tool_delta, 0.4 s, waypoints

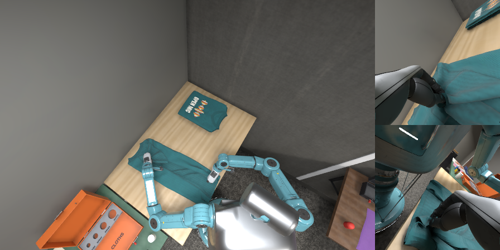R 148 1354 202, 0 100 0, -67 0 -74, 0, tips 16 38 125, 22 52 126, 4 49 126. L -298 1337 347, -6 98 16, 34 17 -92, 0, tips 14 -37 125, 21 -48 125, 4 -48 125. Base. Camera 1385, -2 91 42, 100 2 0

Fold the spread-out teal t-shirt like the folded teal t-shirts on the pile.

R501503505t505544474i496472484m501485491 L488507504t507456474i496527484m501515491 B500500500
